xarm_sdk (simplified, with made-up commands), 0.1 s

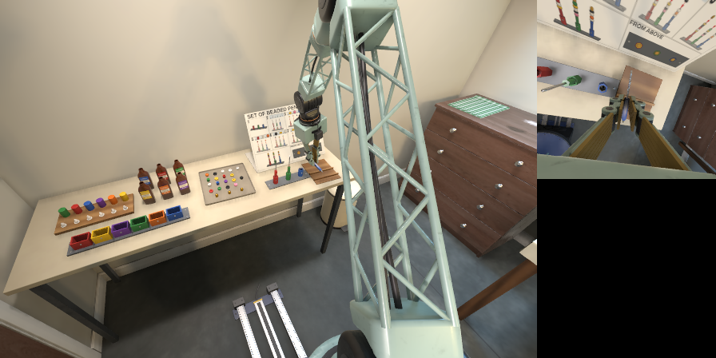R 830 -379 97, 5 -24 -97, 17 -96 24, 12. Camera 57 178 803, 69 -28 -67, -38 -92 0
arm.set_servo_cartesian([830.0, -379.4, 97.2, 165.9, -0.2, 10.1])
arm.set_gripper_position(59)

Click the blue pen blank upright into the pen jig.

arm.set_servo_cartesian([825.8, -371.2, 117.1, 162.9, -10.3, 17.8])
arm.set_gripper_position(0)
